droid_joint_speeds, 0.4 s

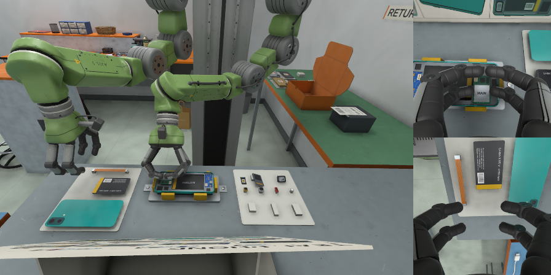R joints 26 -12 78 41 128 138 102, 473 -390 83, 0 0 -100, 100 0 0, 52, tips 18 -34 133, 18 34 133, -18 34 133, -18 -34 133. L joints -55 -4 55 48 121 92 -61, 492 -169 43, 62 1 -79, 1 -100 0, 1, tips 18 11 128, 18 -6 127, -18 -19 131, -18 19 131. Torso joints 739. Base. Camera 861 -71 440, -82 2 -57, 0 100 3

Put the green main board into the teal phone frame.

[0.00, 0.00, 0.00, 0.00, 0.00, 0.00, 0.00, 0.58, 0.000, 0.000, 0.000, 0.000, 0.000, 0.000, 0.000, 0.000, 0.000, 0.000, 0.000, 0.000, 0.00, 0.01, -0.01, 0.00, 0.00, -0.01, 0.01, 0.87, 0.000, 0.018, 0.005, 0.000, -0.024, 0.007, 0.000, -0.018, 0.007, 0.000, 0.021, 0.007, 0.000, 0.000, 0.000, 0.000]
